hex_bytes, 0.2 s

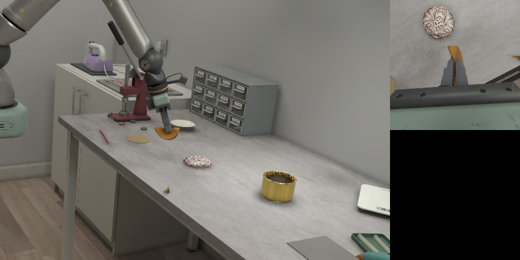R -34 476 1640, 33 94 5, 15 0 -99, 3. Base. Camera 610, 3 28 96, 99 -12 0

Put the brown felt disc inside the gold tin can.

800800800800800800F87800533801
